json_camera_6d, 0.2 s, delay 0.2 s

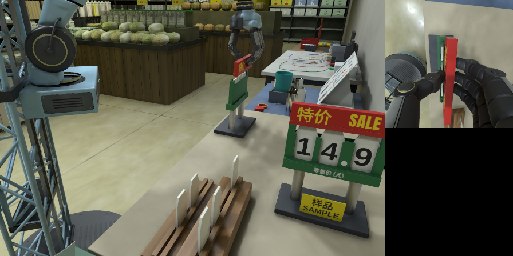R 206 -265 1071, 8 93 35, 89 9 -44, 10, tips 0 -17 175, 30 16 177, 0 16 177, -30 16 178. Camera 466, 0 -92 -40
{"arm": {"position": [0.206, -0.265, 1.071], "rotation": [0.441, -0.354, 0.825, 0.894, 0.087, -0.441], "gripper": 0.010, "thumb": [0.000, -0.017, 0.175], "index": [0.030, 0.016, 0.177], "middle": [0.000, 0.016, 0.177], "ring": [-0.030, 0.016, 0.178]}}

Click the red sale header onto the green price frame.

{"arm": {"position": [0.196, -0.266, 1.076], "rotation": [0.434, -0.351, 0.830, 0.896, 0.073, -0.437], "gripper": 0.000, "thumb": [0.000, 0.010, 0.161], "index": [0.030, 0.001, 0.172], "middle": [0.000, 0.001, 0.172], "ring": [-0.030, 0.000, 0.172]}}
